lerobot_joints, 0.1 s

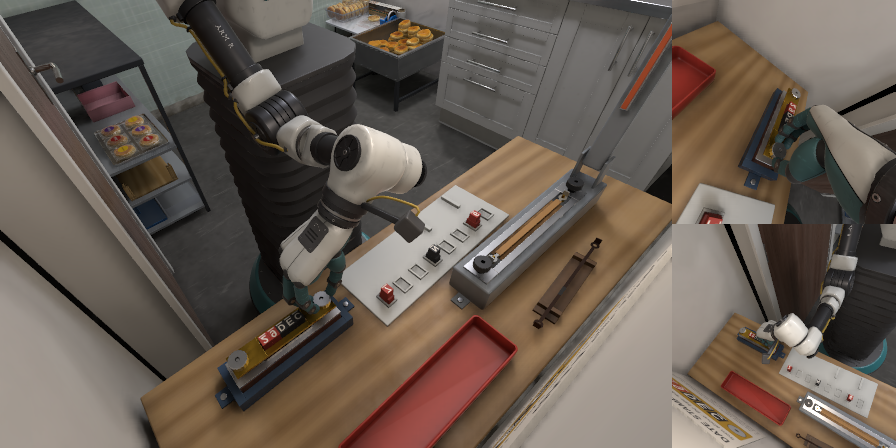R joints 34 -7 73 -45 -106 85, 519 -279 77, 0 0 -100, -6 -100 0, 19, tips 14 28 124, 24 63 126, 6 62 125, -10 43 56, -22 42 51. Torso joints 396. Base. Camera 786 -418 551, -57 38 -73, 63 78 -8
{"j1.pos": 34.0, "j2.pos": -7.4, "j3.pos": 72.7, "j4.pos": -45.1, "j5.pos": -106.2, "j6.pos": 84.8, "grip.pos": 20, "thumb_x.pos": 14.1, "thumb_y.pos": 28.4, "thumb_z.pos": 124.1, "index_x.pos": 23.8, "index_y.pos": 63.2, "index_z.pos": 126.0, "middle_x.pos": 6.3, "middle_y.pos": 62.1, "middle_z.pos": 125.3, "ring_x.pos": -9.9, "ring_y.pos": 43.1, "ring_z.pos": 55.8, "little_x.pos": -21.8, "little_y.pos": 41.9, "little_z.pos": 51.3, "t1.pos": 396.4, "forward.pos": 0.0, "left.pos": 0.0, "turn_left.pos": 0.0}

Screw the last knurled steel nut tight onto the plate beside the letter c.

{"j1.pos": 30.9, "j2.pos": -7.3, "j3.pos": 78.6, "j4.pos": -44.4, "j5.pos": -101.5, "j6.pos": 74.0, "grip.pos": 21, "thumb_x.pos": 14.1, "thumb_y.pos": 26.4, "thumb_z.pos": 124.1, "index_x.pos": 23.8, "index_y.pos": 65.2, "index_z.pos": 126.0, "middle_x.pos": 6.3, "middle_y.pos": 64.1, "middle_z.pos": 125.3, "ring_x.pos": -10.0, "ring_y.pos": 43.3, "ring_z.pos": 55.5, "little_x.pos": -21.4, "little_y.pos": 41.8, "little_z.pos": 51.3, "t1.pos": 396.5, "forward.pos": 0.0, "left.pos": -0.1, "turn_left.pos": 0.0}
